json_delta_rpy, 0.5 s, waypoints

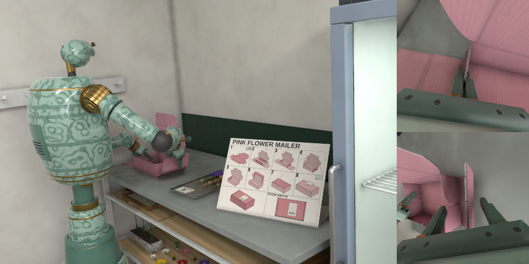R 464 -119 85, 31 50 -81, 11 -86 -49, 72. L 512 206 41, 71 -5 -70, -8 -100 0, 3. Base. Camera -663 -1778 635, 60 77 -20, 77 -63 -9

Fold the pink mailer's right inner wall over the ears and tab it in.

{"right": {"position": {"x": 4.6, "y": 15.2, "z": -8.7}, "rotation": {"roll": 10.2, "pitch": -1.3, "yaw": 3.0}, "grip": 0.47}, "left": {"position": {"x": -0.5, "y": -0.8, "z": -4.5}, "rotation": {"roll": -0.2, "pitch": 0.4, "yaw": -0.3}, "grip": 0.00}, "base": {"forward": -0.1, "left": 0.0, "turn_left": 0.0}}
